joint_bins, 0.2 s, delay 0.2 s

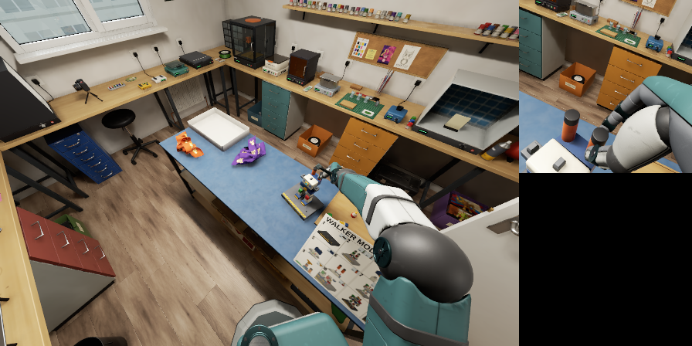R joints -64 48 82 4 37, 352 664 1042, -23 36 -90, 82 57 3, 5, tips 15 32 125, 16 60 126, 7 44 67. Torso joints 743. Base. Head 77 52. Camera -43 247 1688, 14 60 -79, 98 -22 0

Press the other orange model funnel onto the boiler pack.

128 128 127 130 126 0 128 128 128 128 128 128 128 128 128 128 128 128 128 128 128
